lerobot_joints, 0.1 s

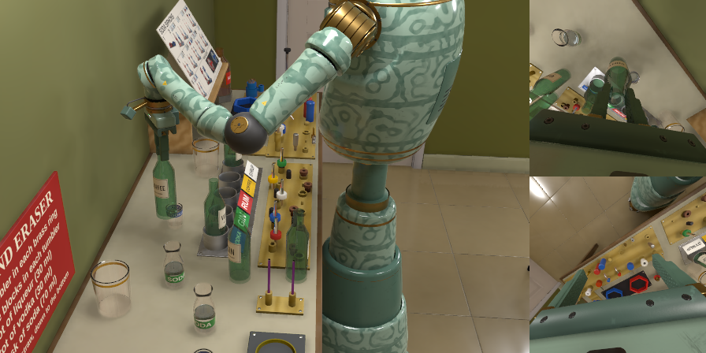R joints -3 120 -25 133 112 -58 49, 256 -417 353, -1 0 -100, -1 100 0, 110. L joints 32 43 -24 93 100 -135 -59, 444 370 270, 0 1 -100, 77 -64 0, 25. Torso joints 579. Base. Camera -374 1547 1011, 36 -79 -50, -91 -42 1
{"right_j1.pos": -2.9, "right_j2.pos": 120.2, "right_j3.pos": -25.5, "right_j4.pos": 132.5, "right_j5.pos": 112.4, "right_j6.pos": -57.8, "right_j7.pos": 48.8, "right_grip.pos": 100, "left_j1.pos": 32.2, "left_j2.pos": 42.8, "left_j3.pos": -23.7, "left_j4.pos": 93.3, "left_j5.pos": 100.5, "left_j6.pos": -135.1, "left_j7.pos": -58.9, "left_grip.pos": 23, "t1.pos": 579.1, "forward.pos": 0.0, "left.pos": 0.0, "turn_left.pos": 0.0}

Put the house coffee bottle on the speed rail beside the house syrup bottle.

{"right_j1.pos": -2.8, "right_j2.pos": 120.2, "right_j3.pos": -25.5, "right_j4.pos": 132.5, "right_j5.pos": 112.4, "right_j6.pos": -57.8, "right_j7.pos": 48.7, "right_grip.pos": 100, "left_j1.pos": 36.0, "left_j2.pos": 45.1, "left_j3.pos": -27.1, "left_j4.pos": 95.0, "left_j5.pos": 105.8, "left_j6.pos": -136.6, "left_j7.pos": -45.0, "left_grip.pos": 14, "t1.pos": 579.1, "forward.pos": 0.0, "left.pos": 0.0, "turn_left.pos": 0.0}
